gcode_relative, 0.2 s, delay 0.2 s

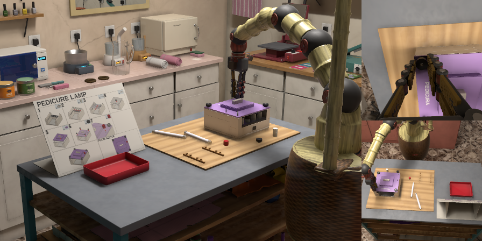R 722 -382 140, 1 0 -100, -99 14 -1, 25. Base. Camera -692 1732 844, 61 -73 -31, -77 -64 0

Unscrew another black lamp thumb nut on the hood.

G91 G1 X-0.4 Y-0.3 Z0.0 A0.0 B0.3 C9.7 S35.3
